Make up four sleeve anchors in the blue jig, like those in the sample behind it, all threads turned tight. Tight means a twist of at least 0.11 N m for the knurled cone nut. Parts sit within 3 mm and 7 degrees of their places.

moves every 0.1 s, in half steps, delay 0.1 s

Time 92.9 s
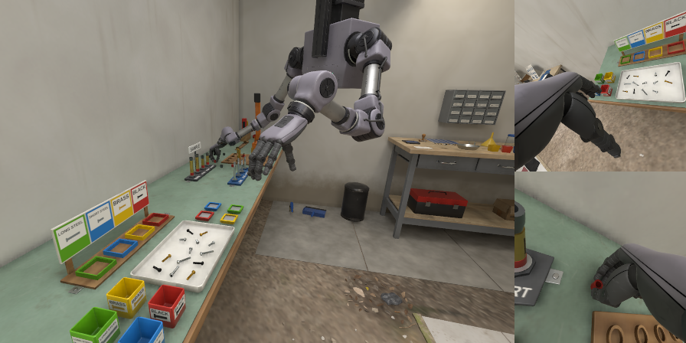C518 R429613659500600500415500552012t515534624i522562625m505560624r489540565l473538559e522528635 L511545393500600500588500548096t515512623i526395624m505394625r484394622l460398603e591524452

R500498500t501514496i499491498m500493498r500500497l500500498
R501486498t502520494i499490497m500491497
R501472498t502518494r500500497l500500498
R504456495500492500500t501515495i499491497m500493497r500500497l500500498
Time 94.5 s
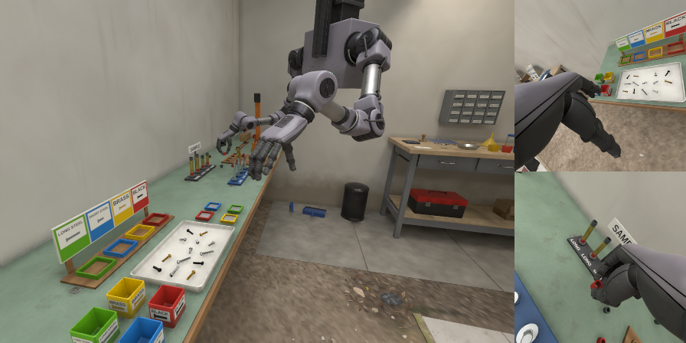C518 R454584601499600501403500474012t515533624i522561625m505559625r488541560l473539554e550530644 L511545393500600500588500548096t515512623i526395624m505394625r484394622l460398603e591524452

R549466383499456497500t500506499r500501498l500501498
R549466382499456497500t500505499i500497499m500498499
R547468381498456499500t500503499r500500501l500500501
R543480392498458499500t500503499i500498499m500499499
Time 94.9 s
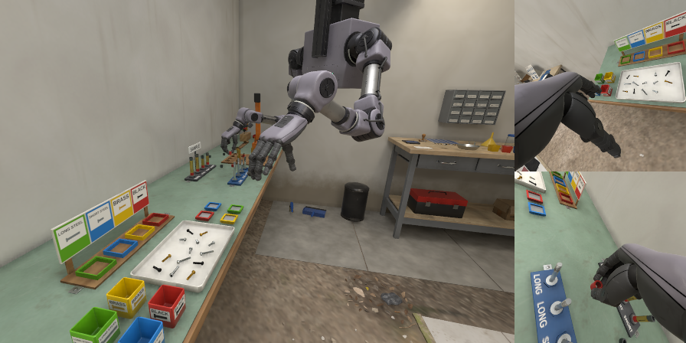C518 R463578580500600501414500448012t515533624i522561626m505559625r488542558l472540552e557538626 L511545393500600500588500548096t515512623i526395624m505394625r484394622l460398603e591524452

R535496411498464499500t500502499r500499503l500499503
R521514444501474498500i500499500r500499503
R509524474501484498500t500504499i500498499m500499500l500499502
R502522494498492499500t501507498i500496499m500498499r500501500l500500501
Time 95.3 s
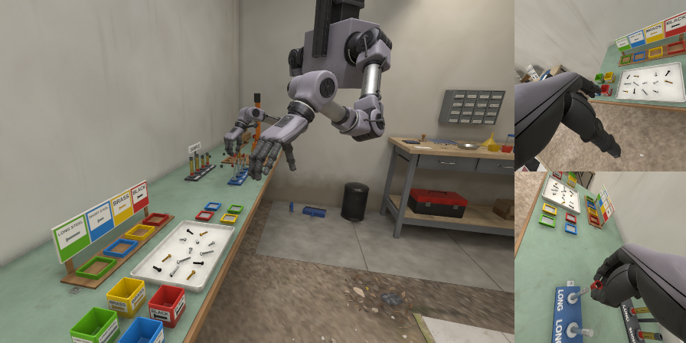C518 R471577561500600501432501427013t515532624i522561626m505559625r489541561l473539555e561542606 L511545392500600500588500548096t515512623i526395624m505394625r484394622l460398603e591524452

R500512500t501508498m500497499r500501498l500501498
Rt501508498r500500497
R501502498500500500500t501508498i500495499m500496499r500501497
Rr500501497l500501498
